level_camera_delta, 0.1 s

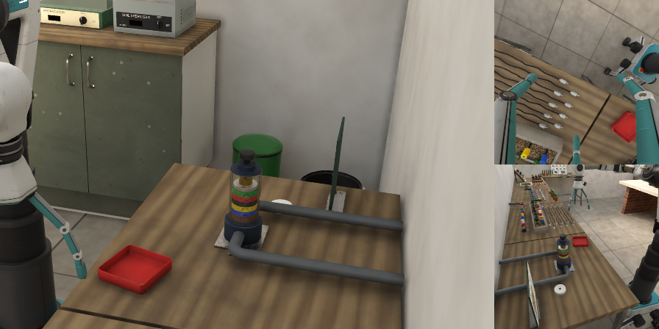R -319 571 797, 0 100 1, 28 -1 96, 175, tips 0 -96 200, 83 48 200, -83 48 200. Base. Camera 739, 2 41 91, 100 -5 0

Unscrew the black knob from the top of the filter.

R502498504499500500500 B510531500
